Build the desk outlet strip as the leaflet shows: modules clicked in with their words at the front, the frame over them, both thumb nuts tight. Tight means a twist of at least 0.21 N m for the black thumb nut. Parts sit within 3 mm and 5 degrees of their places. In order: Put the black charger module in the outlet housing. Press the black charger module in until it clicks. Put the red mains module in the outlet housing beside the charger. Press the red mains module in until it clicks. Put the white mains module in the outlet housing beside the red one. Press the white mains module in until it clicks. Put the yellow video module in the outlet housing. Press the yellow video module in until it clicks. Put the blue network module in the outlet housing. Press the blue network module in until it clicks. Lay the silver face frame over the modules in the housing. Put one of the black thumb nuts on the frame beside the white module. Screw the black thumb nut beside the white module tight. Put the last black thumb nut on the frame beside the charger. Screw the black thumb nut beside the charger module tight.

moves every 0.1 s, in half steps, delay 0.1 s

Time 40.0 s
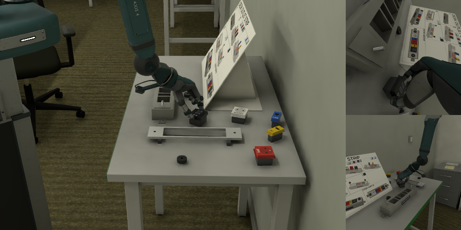C529 R512668547545584470555500584029t515514625i515575626m506543574e452537529

R504500501511514512500t501507499i501493499
R510498500521530525500m500500497
R511498499529542531500i500495499m500500497
R511498496532548531500m500500497
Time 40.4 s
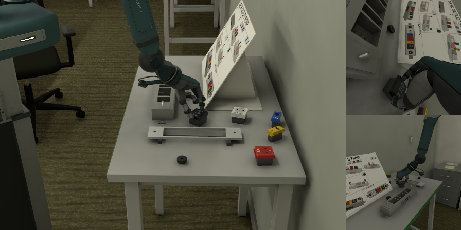C529 R512668548527593475570499571028t514515624i515573625m506543570e452535527

R511500493534552528500i500494499m500500497
R509500492537556525500
R505500491538558520500
R505502491537558515500
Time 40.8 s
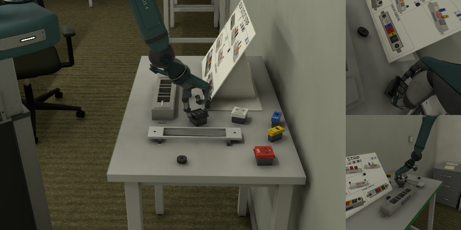C529 R513668547502600496593499537027t514516624i515572625m506543567e453535524

R503502490538556510500
R500504487541556507500
R497504487543556501500
R494504488544552497500
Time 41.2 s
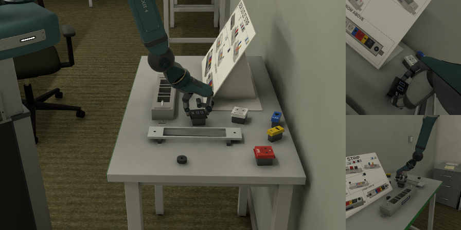C529 R514668546501597525600500495027t515516624i515572625m506543567e454536522

R496506489541544494500
R496506492531532494500
R497504495518518497500t500506500m500501499
hold
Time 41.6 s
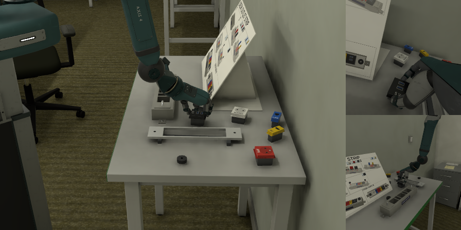C529 R513668545513588545596500471027t515516624i515572625m506544567e454538521

hold
Rt499504500i500496500
R498500499t500501500i500499500
Rt500499500i500501500
Rt500497500i500503500
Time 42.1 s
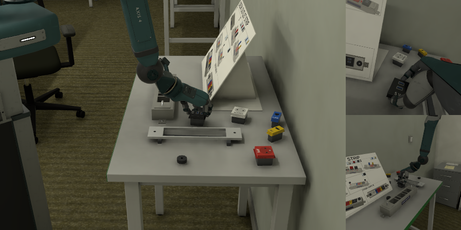C529 R513668545514588545595501470028t515515624i515573625m506544566e454538521

Rt500496500i500504500
hold
hold
Rt500501500
Rt500507500i500495500m500499508
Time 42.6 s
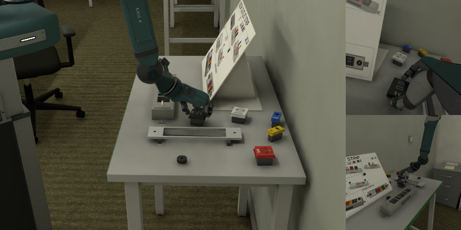C529 R513668545514588545596500471034t515512624i515577625m506544566e454538521

hold
Ri500495500
Ri500497500
R499496502t501506499i501494499m500500499
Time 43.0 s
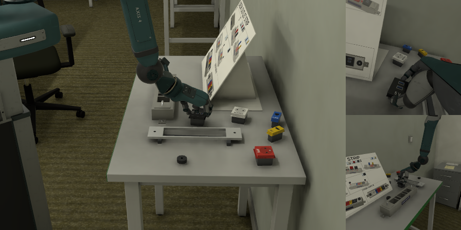C529 R513668545514588545596500471028t515516625i515574626m506543574e454538521

R493468505501498498500m500500497
R487438510501498496500t501509499i501492499
R467426525504494488500t500509499i500491499m500500497
R447432540508492484500t500510499i501490498m500500497
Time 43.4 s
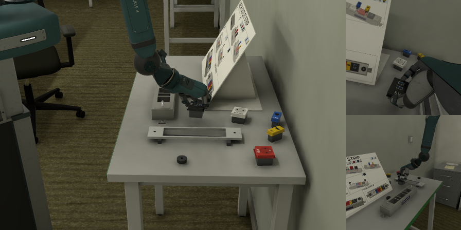C529 R510657548517587547596496473026t515517624i515573626m506543571e452529522

R433448554507488488500t500512499i501488498m500500497
R425464563505486497500t501513498i502487497m500500497
R420482569502484507500t501515497i501486497m500500497
R423496569499484514500
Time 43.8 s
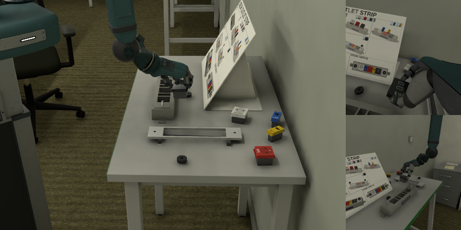C529 R495649560515584552598494482025t515517624i515572625m506543567e446521530

R443518551497488513500m500500497
R465534533498492509500
R483528517t501513498i502488497m500501498
Rt501509499i502492499
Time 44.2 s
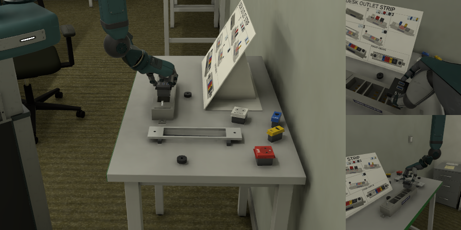C529 R486654568506586551599500488025t515517624i514572625m506544564e444522536

Rt500507499i501493499m500501500
Ri501493499
Rm500500501
R500508500499498502500m500500501
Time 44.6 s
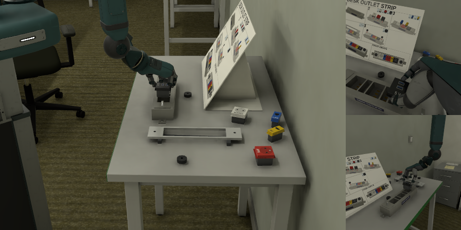C529 R486654568506586551599501488026t515517624i515573625m506544564e444523536

R498514499497498500500
R498516499498498499500
R500516500
R500514500
